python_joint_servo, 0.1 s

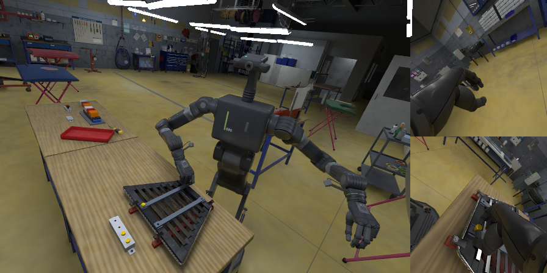R joints 11 51 -32 129 64 -65 -23, 292 -142 919, 0 3 -100, 34 94 3, 4, tips 16 33 106, 18 59 108, 6 45 62, -10 43 56, -22 42 51. L joints -42 47 54 118 57 -48 8, 331 565 1043, 36 9 -93, -90 -24 -37, 23, tips 16 -28 125, 24 -65 126, 6 -65 125, -10 -40 66, -22 -39 60. Torso joints 392. Base. Camera 1014 218 1587, -84 -35 -43, -44 88 15
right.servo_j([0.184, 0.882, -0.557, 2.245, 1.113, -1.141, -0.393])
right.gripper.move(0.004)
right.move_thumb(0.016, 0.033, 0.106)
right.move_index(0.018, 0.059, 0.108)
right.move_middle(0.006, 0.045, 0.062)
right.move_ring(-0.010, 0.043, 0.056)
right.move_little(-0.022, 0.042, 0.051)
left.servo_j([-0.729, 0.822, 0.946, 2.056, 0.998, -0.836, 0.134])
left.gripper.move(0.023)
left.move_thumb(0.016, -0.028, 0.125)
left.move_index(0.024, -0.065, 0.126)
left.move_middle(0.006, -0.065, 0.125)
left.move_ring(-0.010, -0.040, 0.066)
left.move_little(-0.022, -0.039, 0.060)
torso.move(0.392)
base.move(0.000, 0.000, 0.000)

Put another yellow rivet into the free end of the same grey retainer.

right.servo_j([0.171, 0.877, -0.565, 2.229, 1.101, -1.123, -0.408])
right.gripper.move(0.000)
right.move_thumb(0.017, 0.038, 0.103)
right.move_index(0.019, 0.053, 0.105)
right.move_little(-0.021, 0.042, 0.051)
left.move_thumb(0.015, -0.027, 0.124)
left.move_little(-0.021, -0.039, 0.060)
